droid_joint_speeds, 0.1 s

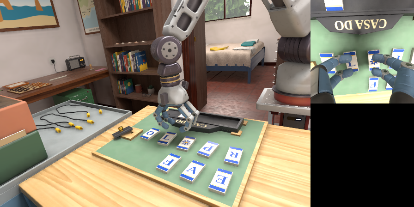R joints 38 33 110 3 40 -129, 716 -307 55, -1 5 -100, 3 100 5, 42, tips 18 -29 130, 18 29 130, -18 29 131, -18 -29 130. Torso joints 343. Base. Camera 1200 -4 369, -73 -58 -36, -58 81 -12

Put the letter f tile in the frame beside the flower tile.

[-0.40, 0.27, -0.45, -0.12, 0.09, 0.55, 0.67, 0.000, 0.000, 0.000, 0.000, 0.000, 0.000, 0.000, 0.000, 0.000, 0.000, 0.000, 0.000, 0.000, 0.000, 0.000, 0.00]
